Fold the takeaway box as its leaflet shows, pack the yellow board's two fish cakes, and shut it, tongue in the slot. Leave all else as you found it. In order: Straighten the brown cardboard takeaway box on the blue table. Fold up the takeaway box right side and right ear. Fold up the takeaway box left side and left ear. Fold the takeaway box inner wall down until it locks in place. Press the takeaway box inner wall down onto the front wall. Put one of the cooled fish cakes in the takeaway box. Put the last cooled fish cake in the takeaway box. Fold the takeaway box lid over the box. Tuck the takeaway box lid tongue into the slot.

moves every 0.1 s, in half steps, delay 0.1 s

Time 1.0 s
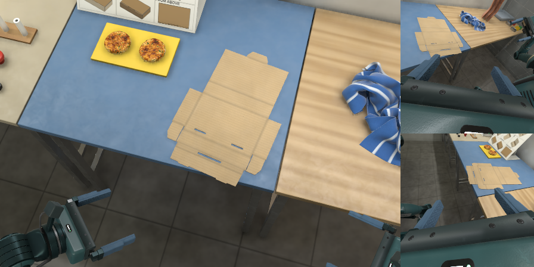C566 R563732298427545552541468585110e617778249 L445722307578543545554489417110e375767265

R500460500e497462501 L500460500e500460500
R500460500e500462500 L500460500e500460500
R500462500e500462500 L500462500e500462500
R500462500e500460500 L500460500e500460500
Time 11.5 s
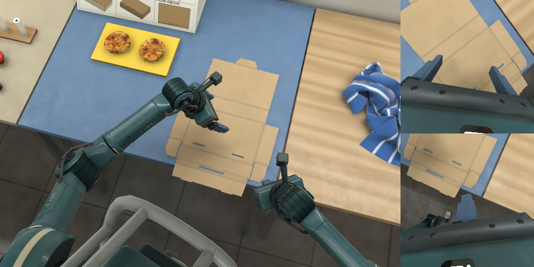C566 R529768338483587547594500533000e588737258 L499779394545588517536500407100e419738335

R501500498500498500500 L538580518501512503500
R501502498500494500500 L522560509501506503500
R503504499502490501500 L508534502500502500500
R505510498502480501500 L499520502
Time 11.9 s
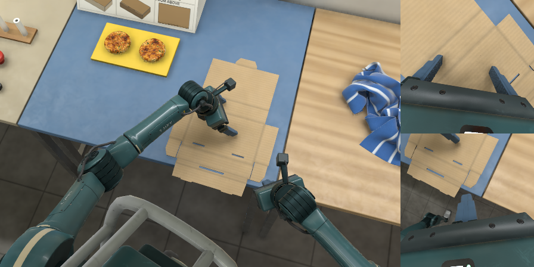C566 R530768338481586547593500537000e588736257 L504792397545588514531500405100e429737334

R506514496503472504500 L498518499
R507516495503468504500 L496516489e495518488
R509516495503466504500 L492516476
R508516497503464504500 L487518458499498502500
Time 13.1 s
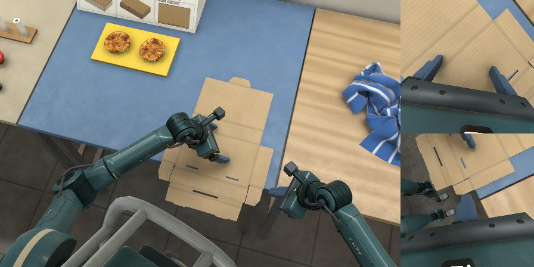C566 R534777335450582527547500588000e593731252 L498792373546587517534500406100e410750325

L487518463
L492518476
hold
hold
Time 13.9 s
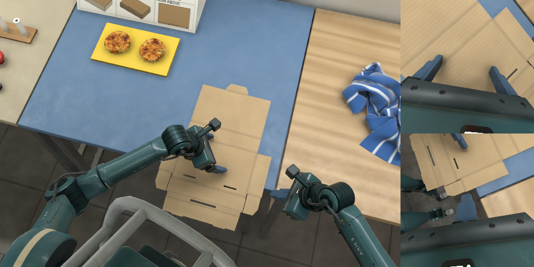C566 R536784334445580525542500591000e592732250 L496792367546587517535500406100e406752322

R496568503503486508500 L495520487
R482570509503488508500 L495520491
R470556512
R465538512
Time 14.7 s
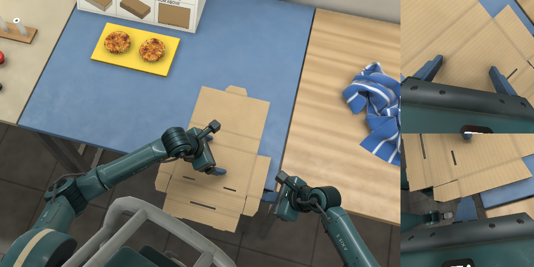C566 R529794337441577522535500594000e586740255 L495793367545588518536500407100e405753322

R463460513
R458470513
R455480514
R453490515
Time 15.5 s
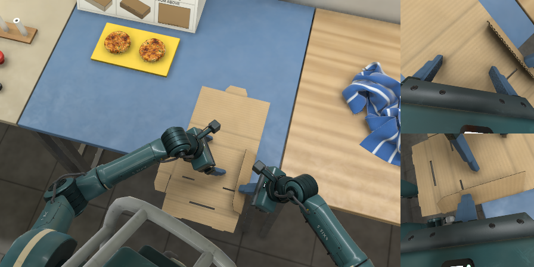C566 R514790341441577522535500594000e582743262 L495792367545588517535500406100e405752322

L501520494
R484510505
hold
hold
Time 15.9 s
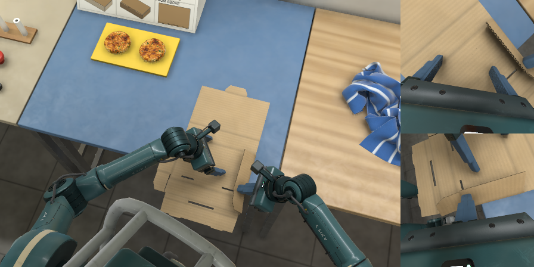C566 R514790341441578522535500594000e581743263 L495793367545588517535500407100e405752322

hold
R487508505
R495500502500500500500
R507492499498500495500
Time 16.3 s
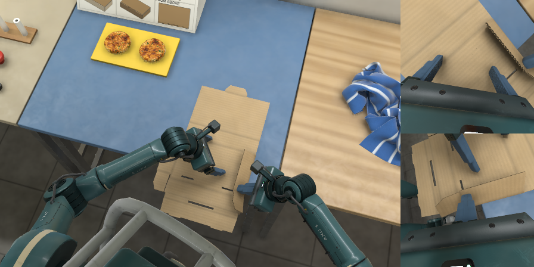C566 R514789341442579522535500594000e582743263 L495793367545588517535500406100e405752322

R530486493495500491500 L501520494499500502500
R549490486495500487500
R546506478495500487500
R533518469494500486500
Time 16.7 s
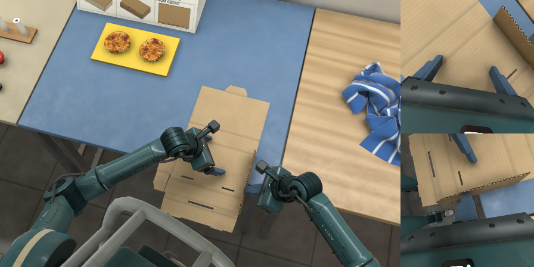C566 R522788338449584519535500594000e585739261 L495793367545588517535500406100e405753322

R514522458494500486500
R495518451495502488500
R473510464495510491500
R457504488496522494500
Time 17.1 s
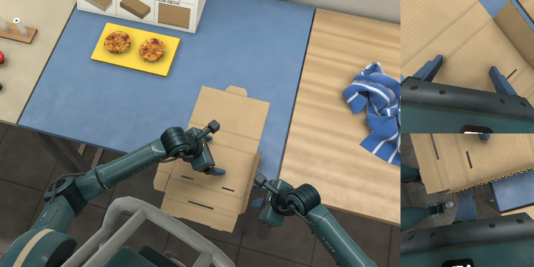C566 R521791329457589518538500592000e587739257 L495793366545588517535500406100e405752322

R448502506495528496500
R449500517495532496500
R457498533498532495500
R467500544498532495500
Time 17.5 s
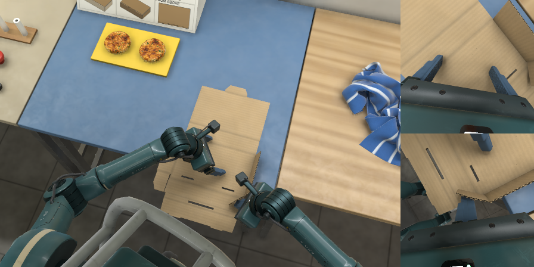C566 R510791332466591524559500581000e580745263 L495793366545588517535500406100e405752322

R483500554495530496500
R498500555495528496500
R509500545497524496500
R514502531499516497500
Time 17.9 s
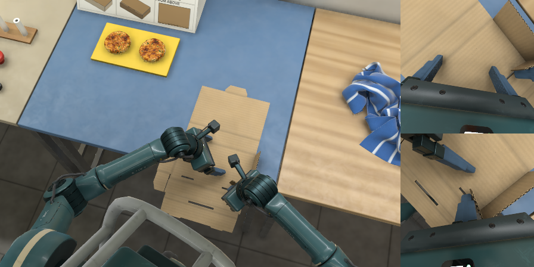C566 R509791343475593528576500565000e572748272 L495793366545588517535500407100e405753322

R511502519501508498500
R503498504
R495486478
R492470456
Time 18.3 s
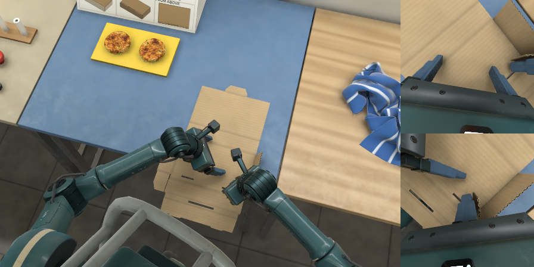C566 R509789341477593529577499564000e572748272 L495793366545588517535500407100e405753322

R496456454
R499450466499500502540 L498516495498500504460
R496462503499500502540 L494498495499504502460
R491476540502500501540 L482472496500510500460
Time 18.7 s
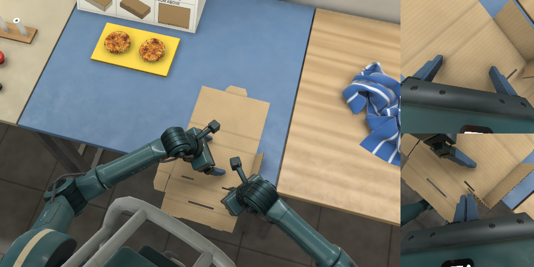C566 R508780337476592530577500564011e575746271 L495792366545588516534500406100e405752322

R485488562502500501540 L459438498500516496500e457484506
R484496573503500504540 L436422495501520494460
R484502574503500504540 L418432491501522494460
R484508573504500502540 L406448487501522494460
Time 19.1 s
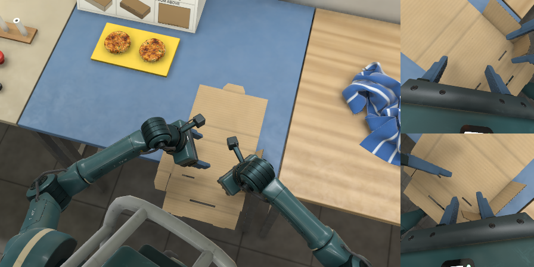C566 R505779352474592531577500563047e569745281 L482778365550586511521500402072e391748323

R483516572505500503540 L397466483499522493460
R483522567507500504540 L392482480498522495460
R483532561506500505535 L394500479500524496460
R483538552505500504500 L404512478501522494460
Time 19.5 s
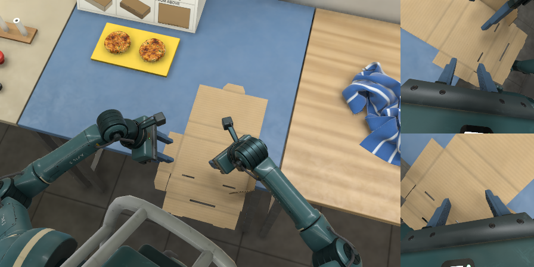C566 R501785368471589534577501564088e561745288 L456773360556583501502500400031e370740315

R488534534505500503500 L429516481501516494465
R494524517 L455514487499510497500
R497514505 L480510495498506499500
R499506502 L494504499
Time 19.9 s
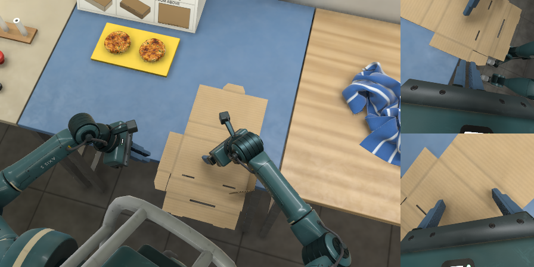C566 R499789372470589536577500564100e557746290 L448776358558582497495500400000e361736309

hold
hold
R502510501 L496510500500502500500
R502518501 L492524503499504497500
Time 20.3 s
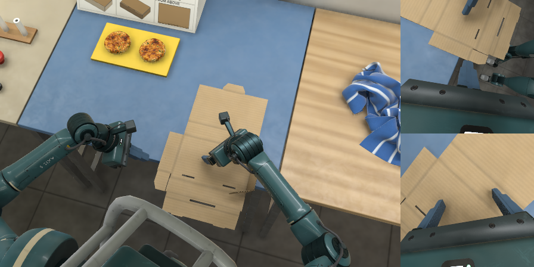C566 R500791372471589536577500564100e557746290 L447777358558582496494500400000e361736309

R499520502 L490544502499508493500
R499520502500498500500 L493562501500510491500
R502522501500498500500 L505570498500512491500
R502528501 L521570497500510491500
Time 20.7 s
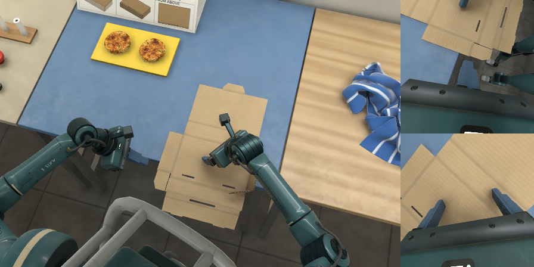C566 R499792372469588536576500564100e557747289 L447790357563577491485500401000e363741307

L533560496498506495500e535540497
L538542496
L530506499
L521472499
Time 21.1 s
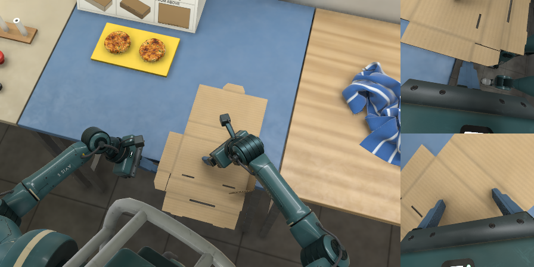C566 R499792372469588536576500565100e557747289 L453796356563577489484500401000e369747307

R502528501 L524458496
L532458493
L537464493
L539470493
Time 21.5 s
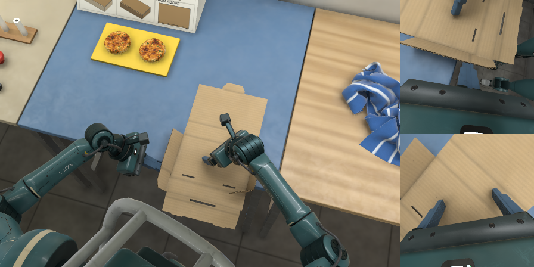C566 R499792372469588536576500565100e557747289 L459788355563577490484500401000e370746309

L545478491
L547492490
L545506491
L541514493
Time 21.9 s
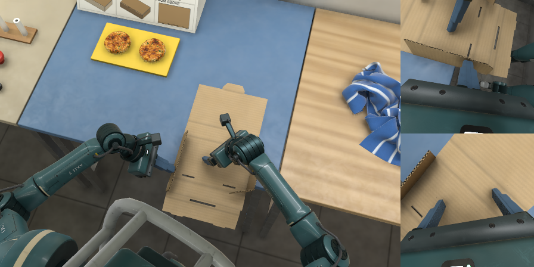C566 R499792372469588536576500565100e557747289 L467787353563577490484500401000e375748312

L529516494
L519512498
L516510499
L514510498
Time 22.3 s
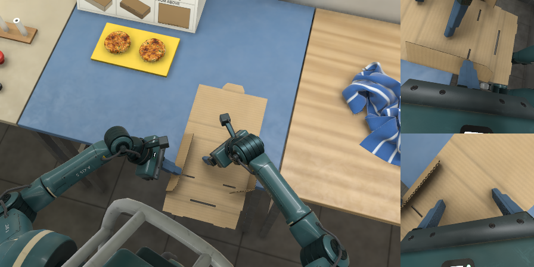C566 R500792372469588536576500565100e557747289 L469788352563577490484500401000e377749312

hold
hold
hold
hold
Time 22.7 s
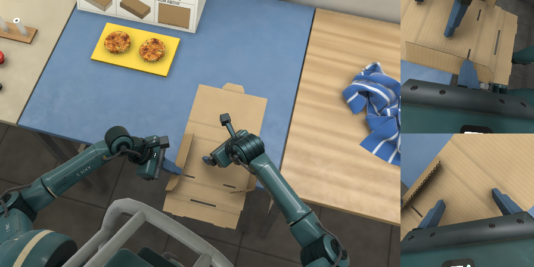C566 R500792372469588536576500565100e557747289 L469789352563577490484500401000e377749312

L504500500501500503500
L492492503501500507500
L471488508502500510500
L451490514503500513500
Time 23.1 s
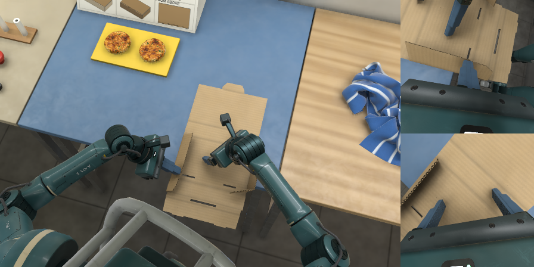C566 R500792372468588536576500565100e557747289 L467787353559580490484500401000e375747313

L447506508502500514500
L457520492501500516500
L468524471501500516500
L482518455502496514500
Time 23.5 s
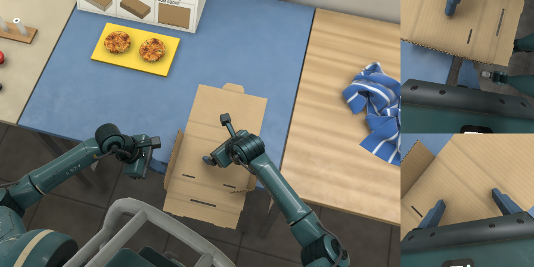C566 R500792372468588536576500565100e557747289 L457789350549587492484500401000e369744312

L508510457499482511500
L532504467498468508500e519526485
L545500480497458510500
L550500493497454510500
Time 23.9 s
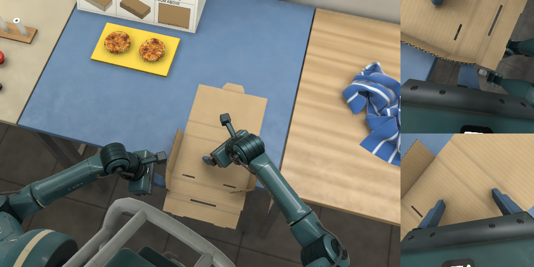C566 R500792372468588536576500565100e557747289 L462790342543590502506499400000e372748309

L551502509496454509500
L549500522496452509500
L542500536497452512500
L532502544497456510500
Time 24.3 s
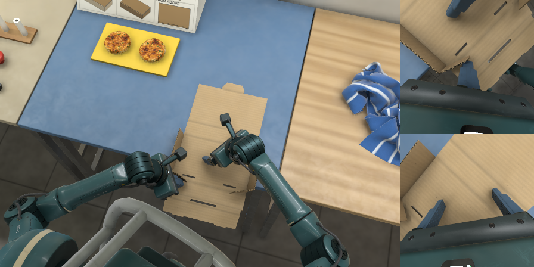C566 R500792372468588536576500565100e557747289 L472790346532594513541499409000e387755312

L516502544498466508500
L506502534497476505500
L501502521499486502500
L499500506
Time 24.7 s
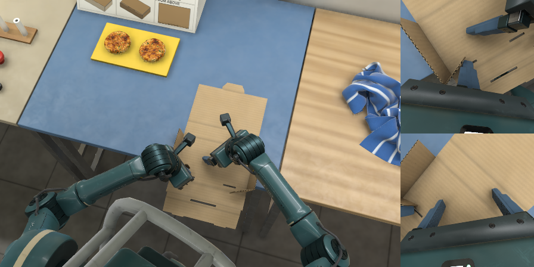C566 R500792372468588536576500565100e557747289 L475790353525595518559500419000e395756314

L494486481
R501526498499500497460 L489470463
R504508495502496496460 L485456463
R512486490506490496460 L484450474497498501540e488488512
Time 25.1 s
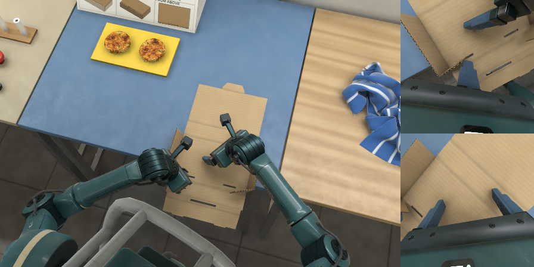C566 R500792372468588536574499567085e557747289 L472782346525595518559500419000e392756313

R525454477513484495465 L488456492496492505540e495476529
R528430460519478498500 L493466505495484506540e506470538
R534432443521474499500 L497476521492478507540e514470540
R535444433518474500500 L501482534491474509540e522470542
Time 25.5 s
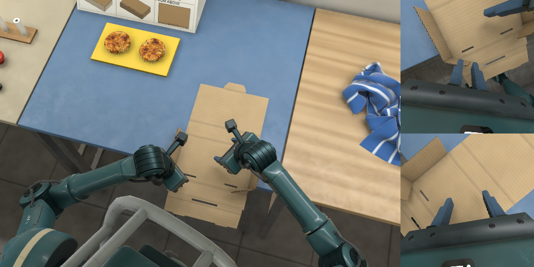C566 R506779364464583542564489576055e570744281 L471776348520596517568499426028e393750321

R537458425518476500500 L507484541491472509540e525466544
R538468418518476500500 L508488544492474507540e527466540
R540478415518476500500 L509490545494474508540e526466537
R539486412518474500500 L508492546493474510540e529464536
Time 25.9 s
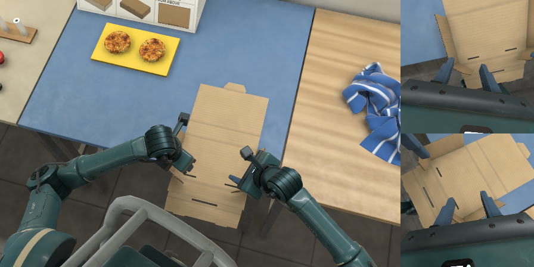C566 R514772346456577546549477584055e585739263 L472773358510598515582500442064e399742330

R537496411518474500500 L509496545491474509540e528464534
R535504415518476500500 L511500541492474507538e528466529
R532512422518476500500 L510504538494474508500e528468525
R526520433518476500500 L508510533494474508500e528470520
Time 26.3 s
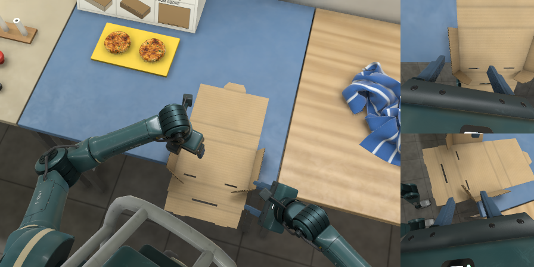C566 R523773326447570548530463588055e596726242 L474773368500600509592503462104e406735337

R518520453513482500500 L506516529494474508500e527482513
R511516474509488500500 L505524527495476506500
R503508488 L507548521496486503500
L507568517
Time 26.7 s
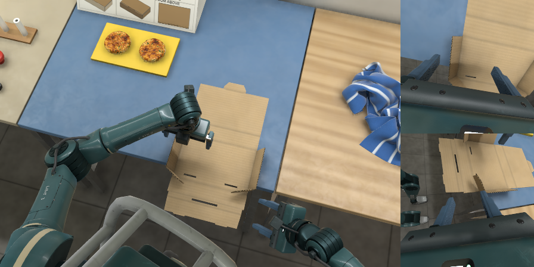C566 R525775320443567547523458588055e598719235 L476779373495600505597506475110e412733338

L504564511500500500500
L500548504
L500538500
L501534498
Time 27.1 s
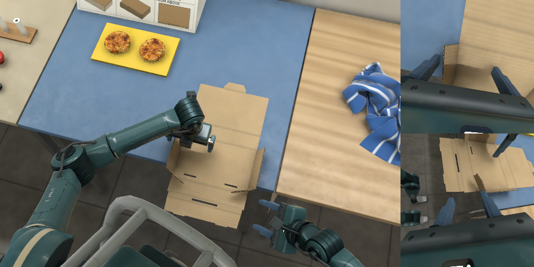C566 R525775320443567547523458588055e598719235 L476792374495600505597506475110e413736336

L500530500
L500528500
R499502502 L498528499
hold
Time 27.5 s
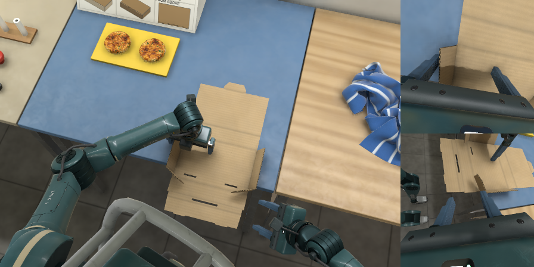C566 R524775320443567547523457588055e598719235 L476793374498600504597503475109e413737336

hold
hold
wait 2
R503502504
R505502504
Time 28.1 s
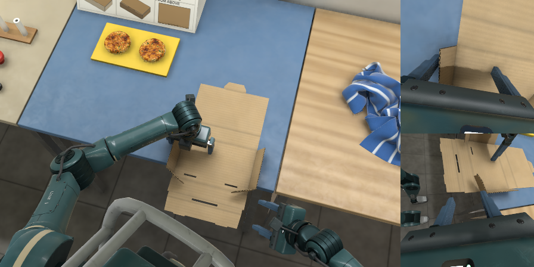C566 R524775320443567547523458588055e598720235 L476793374499600504597502475109e412738336

hold
hold
hold
Re495508496
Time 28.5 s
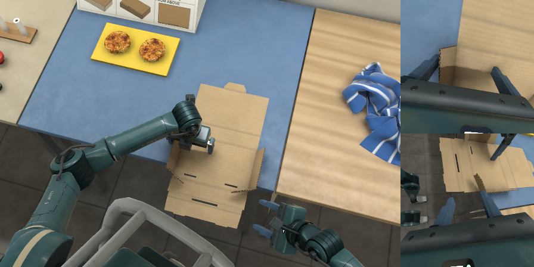C566 R525775320443567547523458588055e598720235 L476793374499600504597502475109e412738336

Re490520488
R499502502e487530485
Re485536481
Re479540479
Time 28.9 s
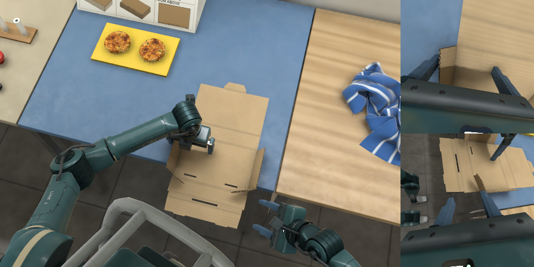C566 R525775320443567547523458588055e595725232 L476793374499600504597502475109e412738336

Re475542479
Re470548479
Re466552479
R500500504e460554481
